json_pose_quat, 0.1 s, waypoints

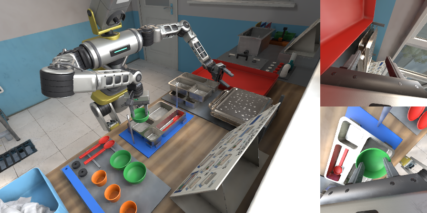R 296 -81 910, 0 0 -100, -69 -72 -1, 54. L 475 483 904, 94 -31 -16, 15 -5 99, 72. Base. Camera 842 -453 1448, -58 54 -61, 72 69 -7
{"right": {"position": [0.296, -0.081, 0.910], "rotation": [0.002, -0.928, 0.372, -0.002], "gripper": 0.054}, "left": {"position": [0.475, 0.483, 0.904], "rotation": [0.525, 0.617, 0.447, 0.379], "gripper": 0.072}, "base": [0.000, 0.000, 0.000]}

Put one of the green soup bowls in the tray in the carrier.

{"right": {"position": [0.296, -0.082, 0.906], "rotation": [0.001, -0.928, 0.372, 0.000], "gripper": 0.057}, "left": {"position": [0.474, 0.483, 0.904]}}
